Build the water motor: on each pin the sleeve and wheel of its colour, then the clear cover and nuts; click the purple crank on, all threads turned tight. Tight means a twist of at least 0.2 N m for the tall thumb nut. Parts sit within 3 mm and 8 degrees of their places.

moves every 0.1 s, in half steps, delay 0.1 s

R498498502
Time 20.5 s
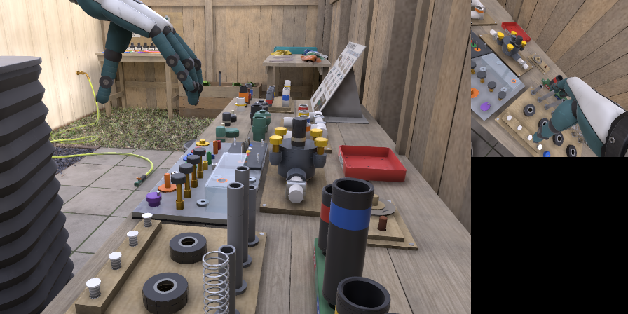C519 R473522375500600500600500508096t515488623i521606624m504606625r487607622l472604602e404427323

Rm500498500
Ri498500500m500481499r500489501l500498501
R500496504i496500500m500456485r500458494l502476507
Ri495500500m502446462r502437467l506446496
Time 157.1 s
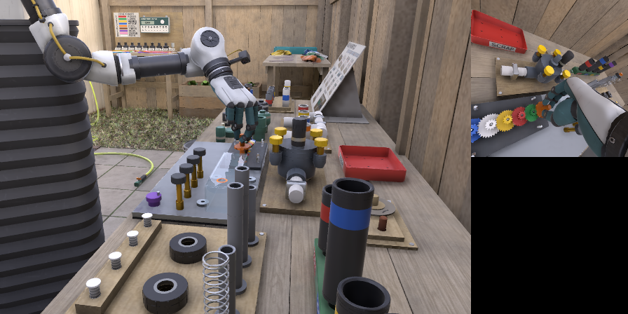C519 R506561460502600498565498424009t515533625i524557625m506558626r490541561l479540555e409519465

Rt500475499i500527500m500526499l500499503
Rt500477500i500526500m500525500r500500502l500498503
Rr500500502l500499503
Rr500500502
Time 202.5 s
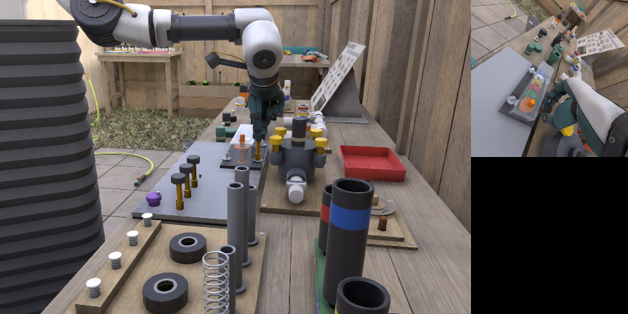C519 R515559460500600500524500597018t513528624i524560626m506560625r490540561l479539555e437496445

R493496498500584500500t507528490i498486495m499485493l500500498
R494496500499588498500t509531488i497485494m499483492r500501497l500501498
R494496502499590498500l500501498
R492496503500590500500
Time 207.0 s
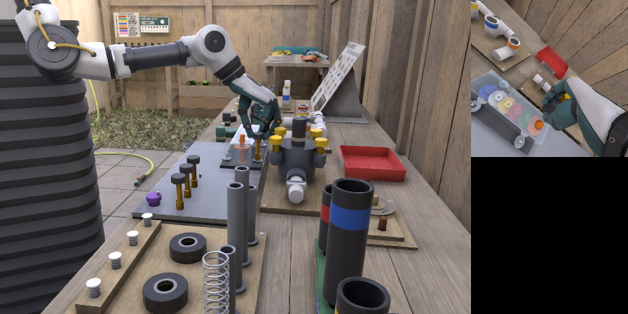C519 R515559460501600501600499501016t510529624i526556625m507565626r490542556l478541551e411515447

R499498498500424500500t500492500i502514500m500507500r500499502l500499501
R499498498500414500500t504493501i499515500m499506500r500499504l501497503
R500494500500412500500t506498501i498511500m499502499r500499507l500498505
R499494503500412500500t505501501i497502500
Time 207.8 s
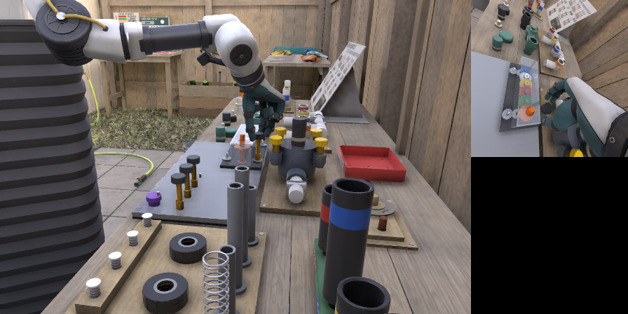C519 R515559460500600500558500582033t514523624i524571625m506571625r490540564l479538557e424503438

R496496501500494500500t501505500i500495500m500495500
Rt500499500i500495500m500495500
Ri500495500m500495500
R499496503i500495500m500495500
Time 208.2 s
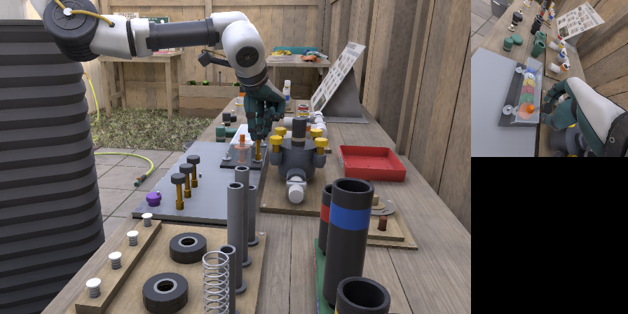C519 R515559460500600500550500587024t515526625i524565625m506565625r490540566l479539559e426502439

Ri500495500m501500500
Ri500495500m500501500
hold
Rt501513497i499495498m499494498r500500498l500500499
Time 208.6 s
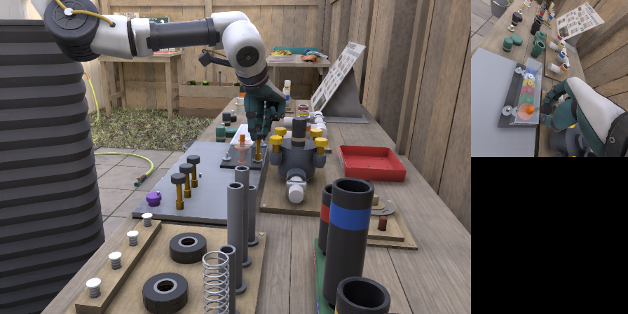C519 R515559460500600500550500587022t515524625i524559626m507563626r490540566l479539559e426502439

Rt502521494i498492496m500490496r500500497l500500497
Rt501516496i498494497m500493497r500500497l501500497
R497496499500516500500t501518495i498492497m500492497r500500497
R496496499500544500500t501520494i498490496m499491496r500500497l501501498
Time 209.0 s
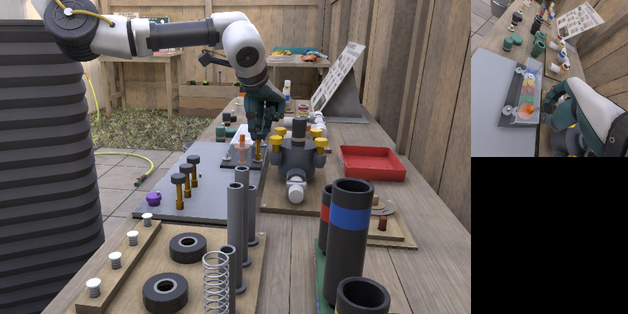C519 R515559460500600500550500587018t515527624i524559625m506561625r490540564l479539557e426502439

R496496499500566500500t502522494i498489496m499490496r500500497l500500498
R494496500499576498500t504524493i497488496m499488495r500500497l500500498
R496496499499578498500t508526491i497487495m499485493r500500497l500500498
R496496501500580500500t511528489i497486494m499482491l500501498
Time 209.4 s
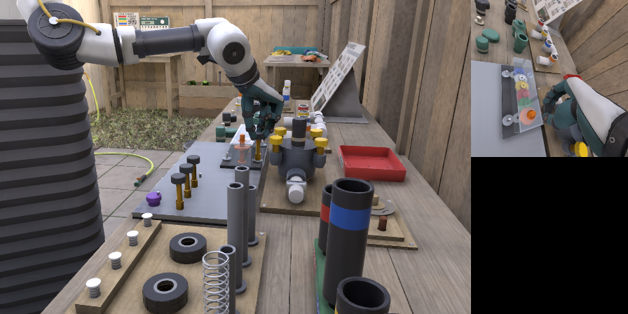C519 R515559460500600500578500563016t509529624i524558625m506563626r491540560l479540554e418507437

R498496501498580501500t514527490m499481491r499501498l500501498
R498496501498580501500t516527490m500480491
R496494501498564501500t518527490r500501499l500501499
R496494501498536501500t519527490m499480490r500501499l500501499
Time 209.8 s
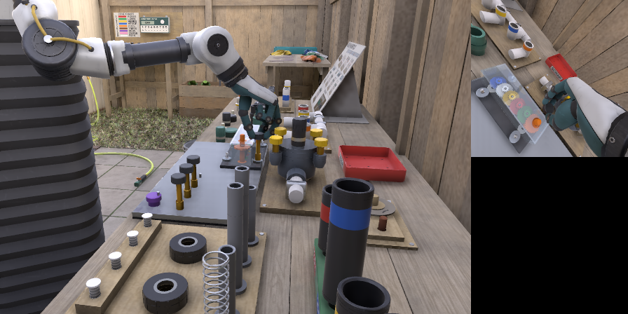C519 R515559460500600501599500516014t505531623i525555624m506564626r490540558l479541552e411513444

Rt519526490m498478489
hold
Rt520527490m498477489r500501499
R496494499500502500500t516521494i497492497m496482492
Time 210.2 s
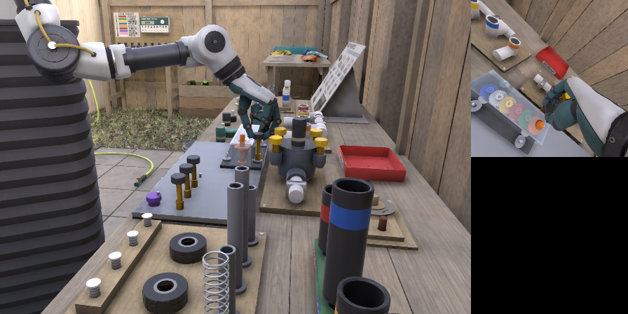C519 R515559460501600500600499501014t507531623i525555624m510565626r490541557l478542551e411515447

Rt505507499i498497499m497494498
Rt499499500i500501500m499501500r500499501
R497496499t497497500i500503500m500503500
Rt497495499i500504499m501504499
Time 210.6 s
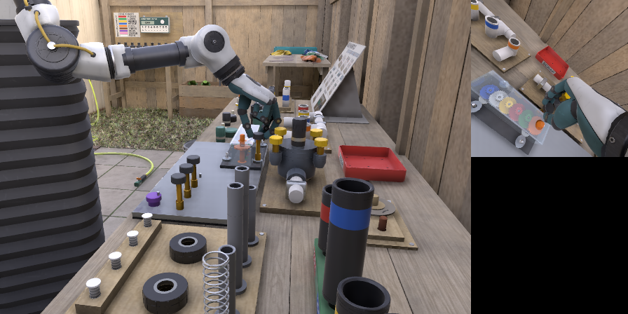C519 R515559461501600500600499500017t509530623i525556625m509567627r490542556l478542551e411515447

Rt503489500i500515500m499508499r500499504l500499504
Rt506493501i500517500m498505499l500499503
Rt506497501i498513500m497502499r500500507l500498506
Rt506499501i498503501
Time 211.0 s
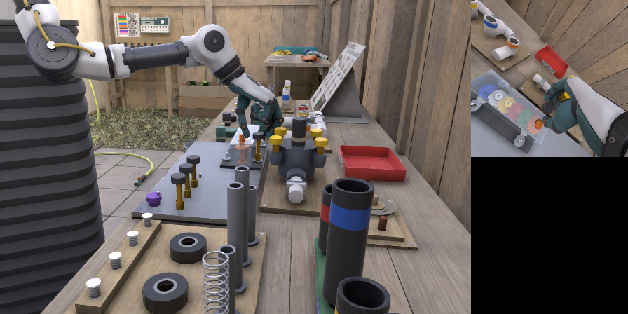C519 R515559460501600500600499500035t509522623i526570624m508574626r490540560l478541554e411515447

Rt506498501i499498501m499499500l501499504
R497492503t507497501r500500502
R496478501500498500500
R495464498500494500500l500500501
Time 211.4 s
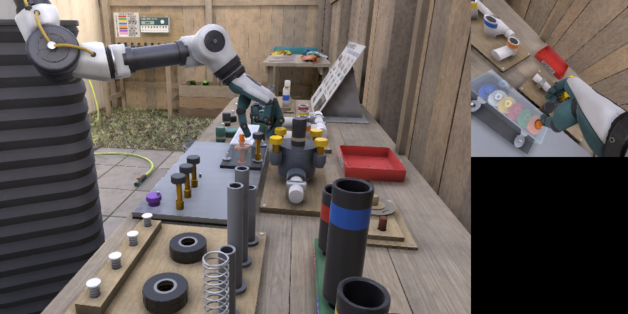C519 R515559460501600500600499500035t516523624i524573625m506573625r490540565l479539559e411515447

R490464491500480500500t500499500
R483474483500464500500t498500500
R475484473500446500500
R468490465500432500500t498501500
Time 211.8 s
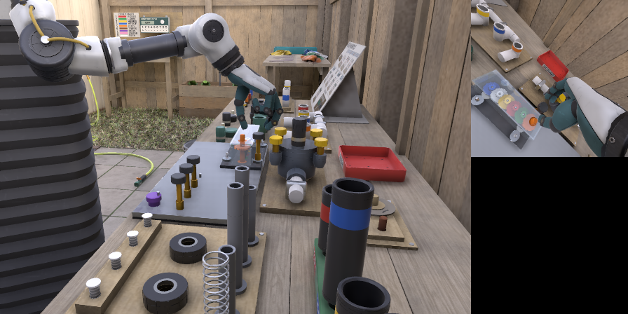C519 R513553458500600500599500512037t517520624i524572625m506573625r490540566l479539560e410512440

R463494460500424500500
R458498460500424500500
R454500461500422500500
R451500458501422502500
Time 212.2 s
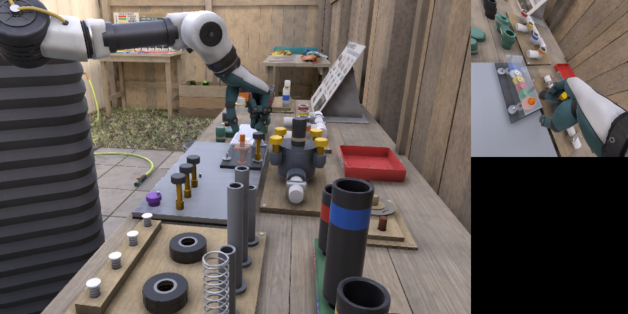C519 R507553451500600500583500556036t515521624i524572625m506573625r490540566l479539560e409502421

R450500456501422502500
R448500455502422499500
R446500456502422499500
R445500454500422500500
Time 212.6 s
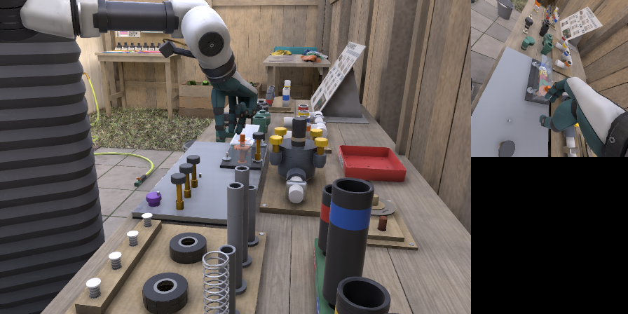C519 R497553443500600500543500590036t515521624i524572625m506573625r490540566l479539560e411490411

R445500454501424502500
R448500455501426502500
R452502460501434502500
R461504467498446501500
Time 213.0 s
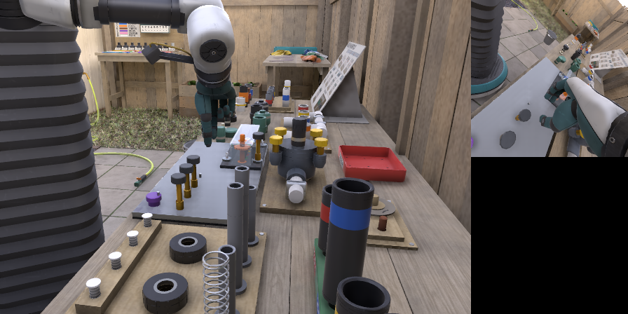C519 R487554433501600500494500600036t515521624i524572625m506573625r490540566l479539560e414487410

R470510477498462501500
R480514486498476501500
R490510495501488502500
R496502499
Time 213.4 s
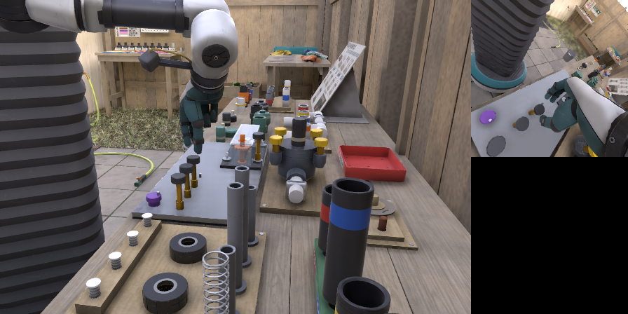C519 R481556428501600500466500594036t515521624i524572625m506573625r490540566l479539560e416489413

hold
hold
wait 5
R499498503
hold
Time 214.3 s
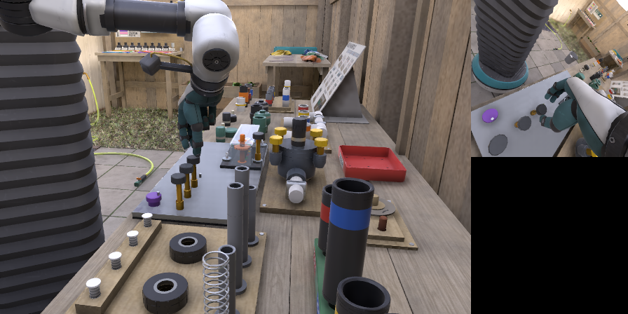C519 R481557428500600501464500593036t515521624i524572625m506573625r490540566l479539560e417489414

hold
R499496503
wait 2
R497502499
R497508497
R497516499
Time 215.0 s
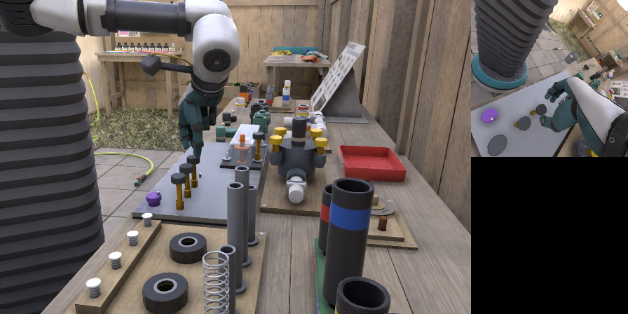C519 R481557428500600501464500593036t515521624i524572625m506573625r490540566l479539560e417490414

R498520501
R499518503
R499512503
hold
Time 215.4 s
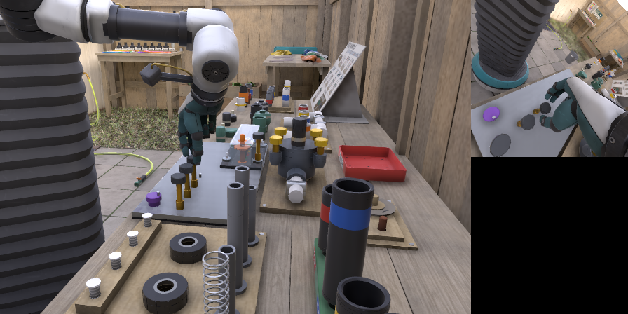C519 R481562428500600501464499593036t515521624i524572625m506573625r490540566l479539560e418492417

R498500501
hold
Rt500505500i500495500m500495500
hold
Rt500505500i500495500m500495500
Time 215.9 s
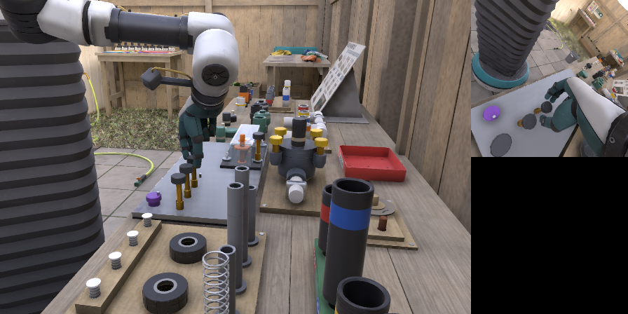C519 R481563427500600501464499593034t515522624i524571625m506572625r490540566l479539560e418492417

Rt500504500i500495500m500495500
Rt500504500i500495500m500495500
Rt500504500i500495500m500495500
Rt500499500i499500500m500495500
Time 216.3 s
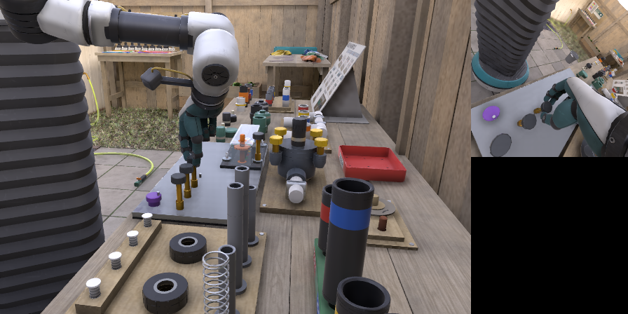C519 R481563427500600501464500593022t515528625i524565626m506565625r490540566l479539560e418492417

Rt500505499i499498499m500498499l500500499
Rt501511497i499495499m500497498r500500497l500500498
Rt501512497l501500497
R499494503r500500497
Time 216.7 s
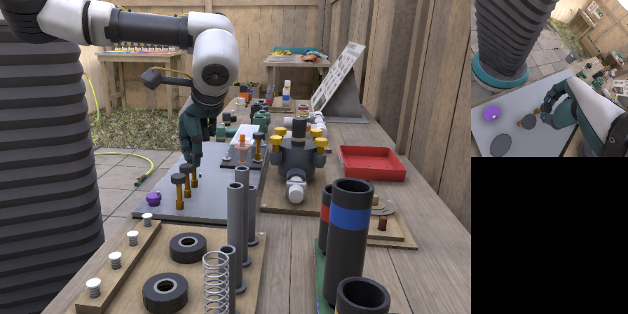C519 R481563427500600501464500593020t515528625i524564625m507563625r490540565l479539559e418492417

R497490503t500511497i499494498m499495498r500500497l501501497
R499486503i499493498m499494498
R498482501r500500497l500500498
R498480501t501511497r500500497l500500498
